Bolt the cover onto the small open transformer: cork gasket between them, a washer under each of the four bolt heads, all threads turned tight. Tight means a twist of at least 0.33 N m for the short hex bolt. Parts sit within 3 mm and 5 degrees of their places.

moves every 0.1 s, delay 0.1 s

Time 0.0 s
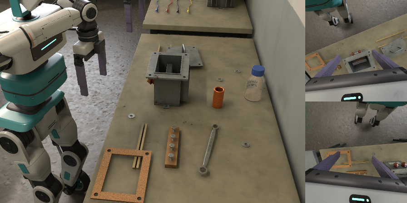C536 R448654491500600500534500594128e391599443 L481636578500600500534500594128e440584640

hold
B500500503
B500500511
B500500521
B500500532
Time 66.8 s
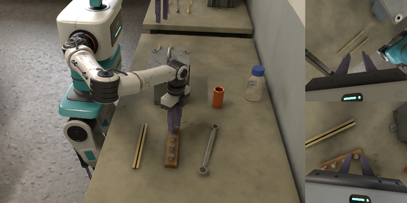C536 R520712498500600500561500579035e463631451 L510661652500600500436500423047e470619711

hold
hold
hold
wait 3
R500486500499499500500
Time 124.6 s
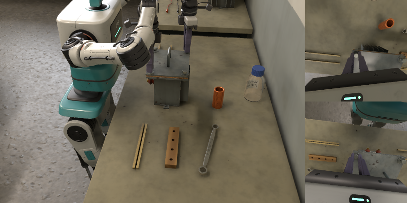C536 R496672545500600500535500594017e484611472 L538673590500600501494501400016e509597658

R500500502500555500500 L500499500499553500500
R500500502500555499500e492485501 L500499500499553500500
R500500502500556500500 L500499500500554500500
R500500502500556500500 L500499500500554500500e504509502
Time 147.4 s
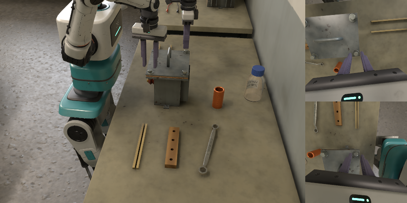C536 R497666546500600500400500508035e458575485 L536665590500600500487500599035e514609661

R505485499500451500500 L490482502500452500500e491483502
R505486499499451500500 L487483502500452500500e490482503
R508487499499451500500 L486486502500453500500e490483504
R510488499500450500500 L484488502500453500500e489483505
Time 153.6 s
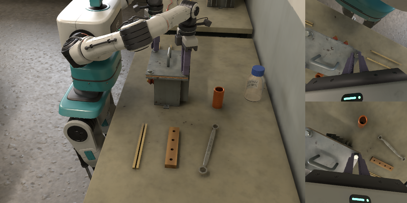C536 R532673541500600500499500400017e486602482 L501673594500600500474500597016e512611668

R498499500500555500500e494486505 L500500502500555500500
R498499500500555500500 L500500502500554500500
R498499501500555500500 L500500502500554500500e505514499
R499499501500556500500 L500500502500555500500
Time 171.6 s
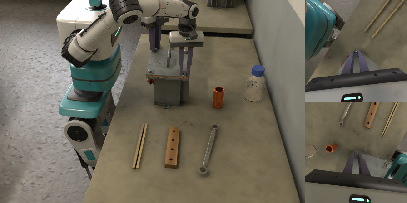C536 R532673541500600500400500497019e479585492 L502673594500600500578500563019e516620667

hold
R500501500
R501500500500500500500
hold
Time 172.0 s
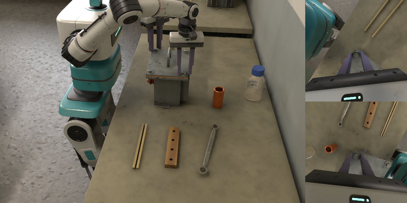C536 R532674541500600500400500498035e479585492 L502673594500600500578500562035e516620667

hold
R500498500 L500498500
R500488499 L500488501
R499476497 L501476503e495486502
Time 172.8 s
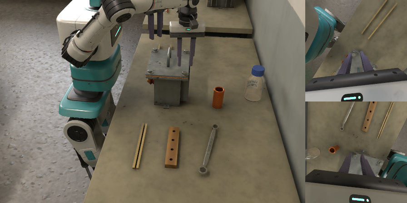C536 R530658533500600500400500498035e472583485 L502658603500600500578500562035e509611676

R498490473 L504489527e482496525
R498494482 L502494518e489500515
R499497491 L501497509
hold
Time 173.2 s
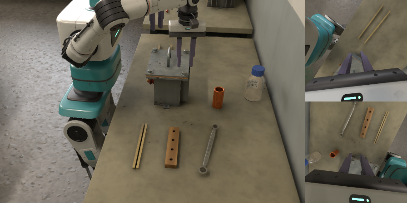C536 R530655524500600500400500498035e469585479 L504654612500600500578501562035e503610684

hold
hold
hold
hold
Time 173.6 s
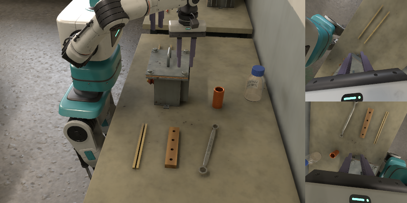C536 R530655524500600500400500498035e469585480 L504654612500600500578500562035e503610683

hold
hold
hold
hold
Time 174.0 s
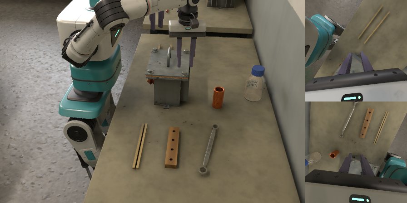C536 R530655524500600500400500498035e469585480 L504654612500600500578500562035e503610683

hold
hold
hold
hold
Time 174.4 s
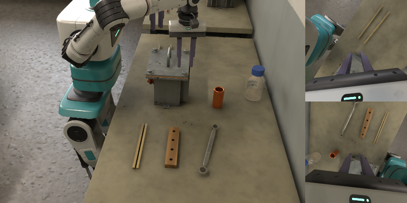C536 R530655524500600500400500498035e469585480 L504654612500600500578500562035e503610683

done
